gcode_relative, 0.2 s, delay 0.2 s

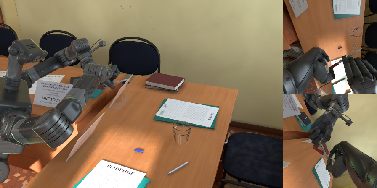R 537 -140 269, 52 19 -83, 24 90 36, 0, tips 18 37 106, 19 55 107, 6 44 66, -10 41 58, -22 40 53. L 480 -109 262, -10 -96 -26, -39 -21 90, 12, tips 17 -28 107, 18 -66 108, 6 -44 74, -10 -40 66, -22 -39 60. Camera 161 -1347 865, 35 82 -46, 92 -40 -1

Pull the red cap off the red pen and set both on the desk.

T2 G91 G1 X0.3 Y-5.1 Z-1.5 A0.0 B0.0 C0.0 S11.7
